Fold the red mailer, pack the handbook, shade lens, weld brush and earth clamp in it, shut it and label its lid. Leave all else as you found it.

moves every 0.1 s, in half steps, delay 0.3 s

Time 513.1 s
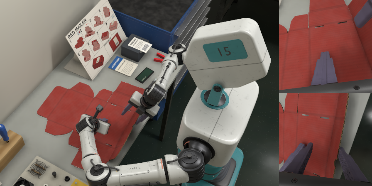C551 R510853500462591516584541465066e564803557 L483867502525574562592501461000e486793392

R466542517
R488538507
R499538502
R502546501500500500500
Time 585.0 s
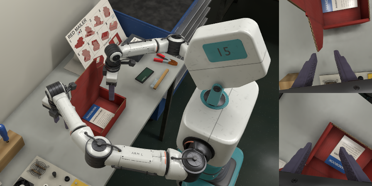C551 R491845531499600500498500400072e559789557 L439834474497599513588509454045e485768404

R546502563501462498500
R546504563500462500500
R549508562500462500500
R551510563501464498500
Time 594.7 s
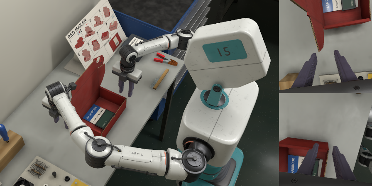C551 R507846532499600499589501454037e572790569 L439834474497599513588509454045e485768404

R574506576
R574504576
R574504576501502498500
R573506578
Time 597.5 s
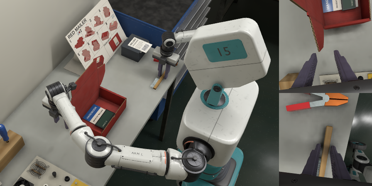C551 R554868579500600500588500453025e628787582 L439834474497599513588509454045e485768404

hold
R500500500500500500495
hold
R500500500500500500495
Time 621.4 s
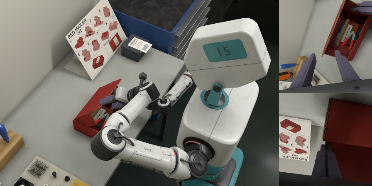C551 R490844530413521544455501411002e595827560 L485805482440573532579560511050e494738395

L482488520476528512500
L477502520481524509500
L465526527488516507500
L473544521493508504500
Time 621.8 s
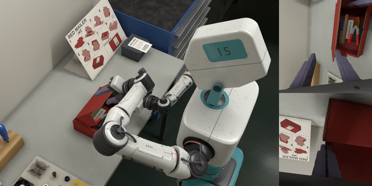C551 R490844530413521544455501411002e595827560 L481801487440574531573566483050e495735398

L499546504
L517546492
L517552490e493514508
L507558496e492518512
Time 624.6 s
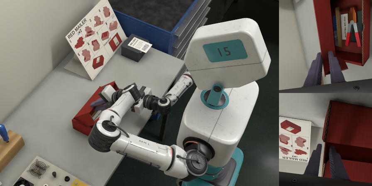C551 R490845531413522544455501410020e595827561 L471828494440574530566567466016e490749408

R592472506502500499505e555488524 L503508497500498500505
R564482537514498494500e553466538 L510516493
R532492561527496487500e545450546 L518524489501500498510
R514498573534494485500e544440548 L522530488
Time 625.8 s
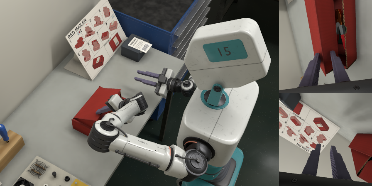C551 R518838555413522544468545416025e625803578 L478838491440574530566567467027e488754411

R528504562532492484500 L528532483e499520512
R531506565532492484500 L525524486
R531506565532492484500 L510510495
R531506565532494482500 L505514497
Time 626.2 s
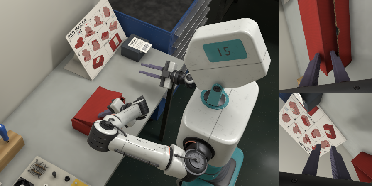C551 R524839568413522545480567429025e636792580 L481844490440574531566567467034e488757413

R530504567532494482500 L507526498
R530504567532492484500 L507530498
R531504565534492485500 L504528499
R531506565534492485500 L502528499
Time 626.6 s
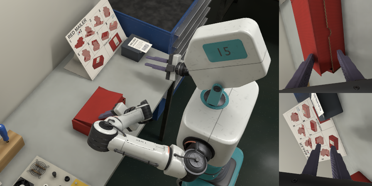C551 R530840582413522545494585447025e645783578 L484848488440574531566567467060e487759414

R531506565532494484500 L502528499
R530504567532494484500 L501518498
R528504562530494484500 L500506500
R520502537517496490500 L500502500
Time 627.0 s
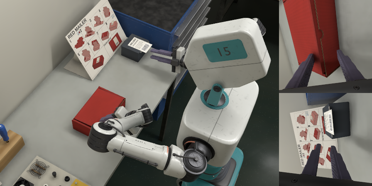C551 R537841596413521545507595470025e650776576 L485854487440574531566567467060e487764416

R507502512
hold
R498500499500500500500
hold
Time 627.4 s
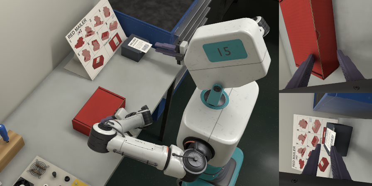C551 R543842608413521545518598490025e653773575 L485856487440574531566567467060e487766416

R496502501
R479518508
R461536518
R459534519
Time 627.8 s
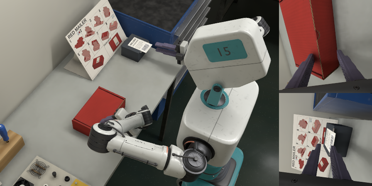C551 R543842609413521545518598490025e652773575 L485856487440574531566567467060e487766416

R464522517
R470512516
R475506514
R485502508
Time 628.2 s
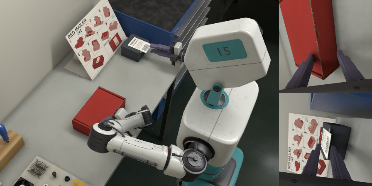C551 R536848612413521545518598490025e647779577 L485856487440574531566567467060e487766416

hold
hold
R500500500500500500475
hold
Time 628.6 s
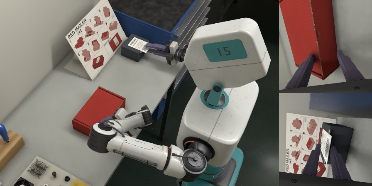C551 R531849614413521545518598490025e644783579 L485856487440574531566567467060e487766416

hold
hold
hold
hold
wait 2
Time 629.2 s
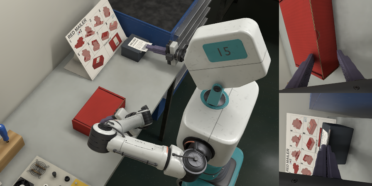C551 R531849614413521545518598490000e644783579 L485856487440574531566567467060e487766416

R507486496
R517468490
R517446490
R505432489 L499496502500500500460
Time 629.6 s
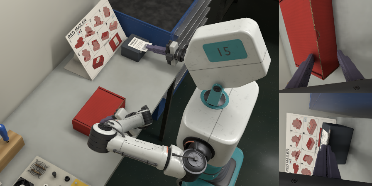C551 R531849614413521545518598490000e644783579 L485856487440574531566567467060e487766416

R490438470 L496468507501500496460
R476454447 L490442512502502492460
R464476425 L486452519506506481500e501456454
R453494409 L482474526508508471460e498472443
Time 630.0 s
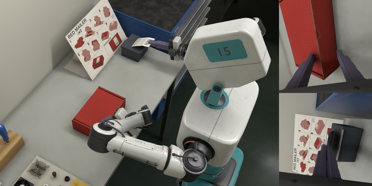C551 R534837612413521545518598490000e650776577 L485855487441575530567567467060e487766416

R449504404 L478482533509508467500
R451504403 L477484535510510465500
R453502403500498500500e440552514 L477482537512510466500
R451502403e428554512 L475482534511510468500
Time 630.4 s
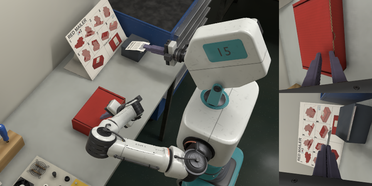C551 R525833594413521545518598490000e647778577 L481847492455582536575556466012e487758407

R451502403 L477482535509510467500
R454504401 L477482535510510465500
R454502401 L477482537512510466500
R454502401 L477484535511508468500
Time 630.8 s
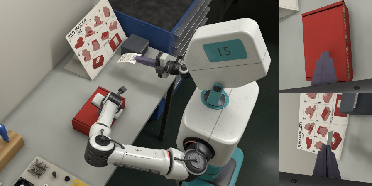C551 R514833573413521545519598490000e634790581 L476843500479587545585539464000e486758400

R453502403e401564469 L477484535511510468500
R453502403e399558460 L479482536511510468500
R453500403e402556451 L477482535511510468500
R453500403e405552441 L480484534511508470500
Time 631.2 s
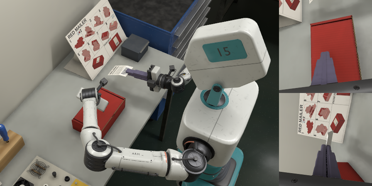C551 R504834551413521545519598490000e615806578 L471839508505585552590519461000e485766400

R453502403500498500500e409542434 L488490521508504481500
R454502401 L496496507502502492500
R454500399 L498498499500500500500
R458502409
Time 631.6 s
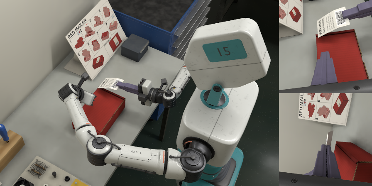C551 R494834530413521545519598490000e593818567 L467835515528577557590501455000e485776410

R474500445
R493500481
R500500500
hold
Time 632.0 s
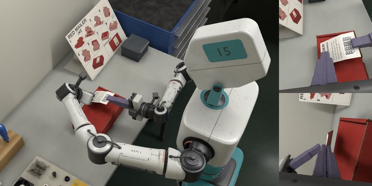C551 R484834510413521544519598490000e575825550 L466835515529577557589500455000e485777412

hold
hold
hold
L500502500
hold
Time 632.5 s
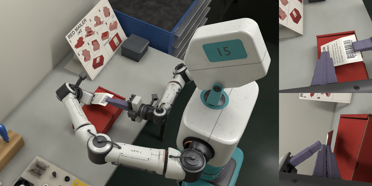C551 R484834509413521544519598490000e574826548 L466835515529577557589500455000e485777412

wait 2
R505510497
R508520494
R506526495e502504499
R502528499 L503506503
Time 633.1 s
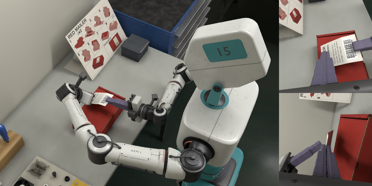C551 R484834509413521544519598490000e574826548 L466835515529577557589500455000e485777412

R502530501 L510538517
R505530497 L516568530
R507528496 L512560522
R507526496 L502534507
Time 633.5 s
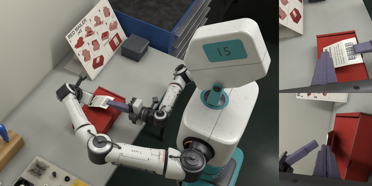C551 R485839509413521544518598490000e575827548 L467835516529577557589500455000e485778412

R506516495 L498522499
R502506499500500500514 L500520500
R500498500
R500494500 L500508500
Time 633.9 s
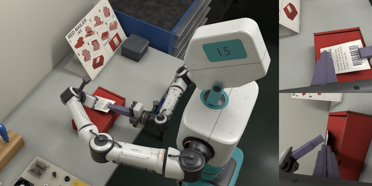C551 R487845508413521544519598490000e577829547 L469847520529577557589500455000e487784417

hold
R505498497
R517498492
R529496486
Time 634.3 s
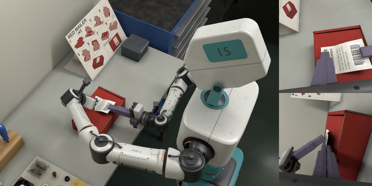C551 R487846508413521544519598490000e577830547 L469849520529576558589500455000e487785417

R534496483
R529496486500500500486
R492484506e490490505
R450476527e479474515
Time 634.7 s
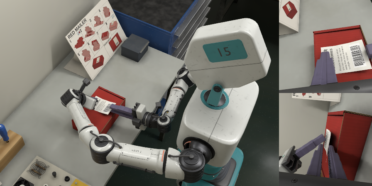C551 R490845506413521544519598490014e578831546 L469849520529576558589500455000e487785417

R427490537e479474515
R424512538e485480508
R429530536e489488503
R446540528
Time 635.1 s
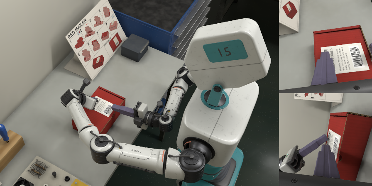C551 R489842507413521544518598490000e577829547 L469849520529576558589500455000e487785417

R488530505
R530512484
R551504475
R553502476
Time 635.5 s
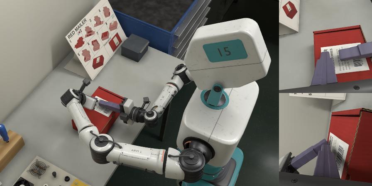C551 R474847514413521544518598491000e574826547 L469849520529576558589500455000e487785417

R551502475
R547502476e508510494
R527502485
R507500496
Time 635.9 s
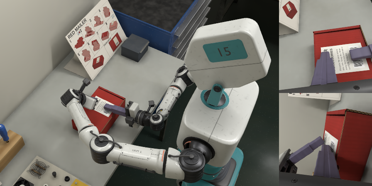C551 R483848510412521544519598490000e577829547 L469849520529576558589500455000e487785417

hold
hold
R512472510500500500540 L496472493
R525444522500500500540 L491438481500500500540
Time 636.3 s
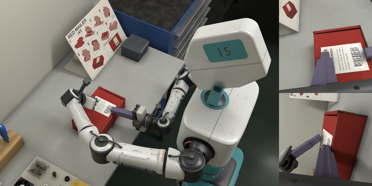C551 R490848507413521544519598490000e579831546 L469849520529576558589500455000e487785417

R533446543500500500540 L481424465500500500540
R534460562500500500540 L477436450500500500540
R533466574502500501528e546464565 L471446442500500500540
R533468574e548458564 L468450437501500498540e496470457
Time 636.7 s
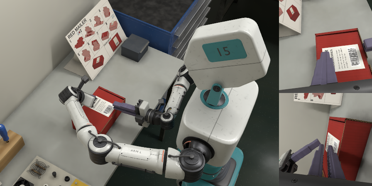C551 R493841510412521543519598490021e580829549 L467840517529577558589500455000e486782414

R533468572e554456559 L468452437501502498530
R530468567 L472456440
R519480543 L481472463
L493492488498500499500
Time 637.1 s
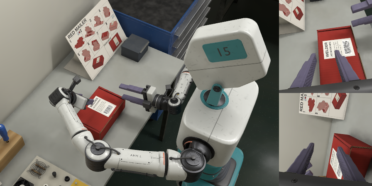C551 R501833525412521543519598491060e590822563 L461828504529576558590500455058e484775404

hold
hold
hold
hold
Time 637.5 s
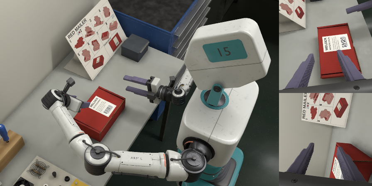C551 R504830533412521543519598491060e598816571 L457823497529577557589500455060e484772399

hold
hold
hold
hold
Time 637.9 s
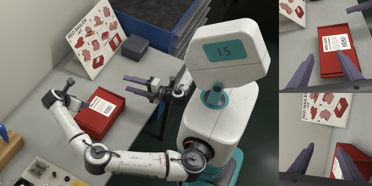C551 R504830533412521544519598491060e598816570 L457823497529577557589500455060e484772400

hold
hold
hold
hold
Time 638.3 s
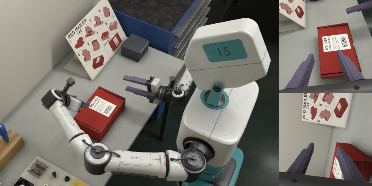C551 R504830533412521544519598491060e598816570 L457823497529577557589500455060e484772400

done
